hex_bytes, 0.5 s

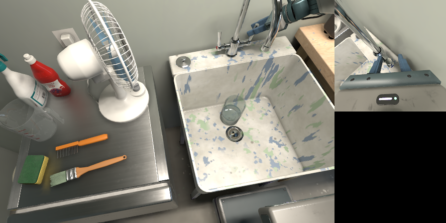R 307 546 656, -65 69 31, 50 9 86, 45. Camera 1515, -6 88 47, 100 7 0

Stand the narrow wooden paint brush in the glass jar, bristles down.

71E6005A0895849745975
